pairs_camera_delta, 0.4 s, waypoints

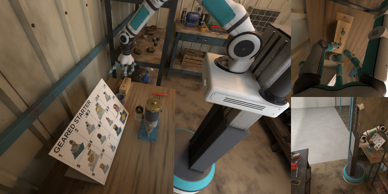R -143 -175 955, -13 69 71, 63 61 -48, 24, tips 0 -20 147, 112 -36 130, 12 16 146, -12 16 146, -112 -36 130. Camera 1498, 8 -71 -70

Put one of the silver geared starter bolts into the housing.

position x=-4 y=+18 z=+24 rotation rx=-1.1 ry=+1.9 rz=-2.1 grip=+1 thumb thumb_x=+0 thumb_y=+0 thumb_z=+0 index index_x=+2 index_y=+0 index_z=-1 middle middle_x=+0 middle_y=+0 middle_z=+0 ring ring_x=+0 ring_y=+0 ring_z=+1 little little_x=+0 little_y=+0 little_z=-1
